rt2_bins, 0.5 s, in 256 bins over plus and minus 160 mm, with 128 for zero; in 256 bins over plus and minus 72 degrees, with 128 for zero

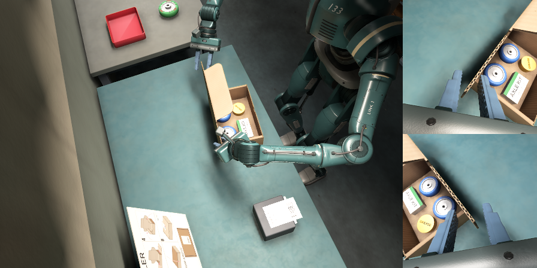R 522 -128 191, 40 57 -72, 81 -58 0, 37. L 570 217 193, 23 -66 -71, -94 -34 0, 24. Base. Camera 712 774 1290, -7 -49 -87, -94 31 -10

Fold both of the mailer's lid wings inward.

0 123 129 128 128 128 128 190 122 129 128 128 128 128 215 128 128 128
